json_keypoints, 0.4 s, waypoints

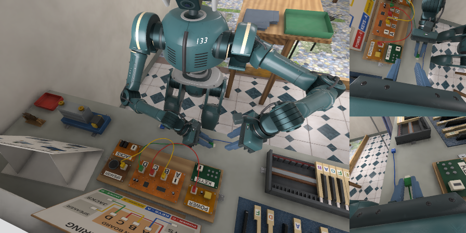R 354 176 51, -7 81 -58, 100 9 0, 19. L 420 248 214, -1 -49 -87, -100 0 2, 38. Base. Camera 768 203 770, -56 -24 -79, -34 94 -5
{"right": {"points": [362.8, 78.7, 119.8, 334.9, 174.7, 50.6, 373.7, 178.1, 50.7]}, "left": {"points": [421.5, 307.8, 318.2, 390.8, 248.4, 214.4, 448.7, 248.5, 213.4]}, "base": [0.0, 0.0, 0.000]}

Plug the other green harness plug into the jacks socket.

{"right": {"points": [373.0, 40.4, 214.4, 349.9, 136.7, 145.1, 378.7, 139.3, 145.2]}, "left": {"points": [421.4, 307.9, 318.3, 390.8, 248.5, 214.5, 448.7, 248.6, 213.5]}, "base": [-0.1, -0.2, 0.000]}
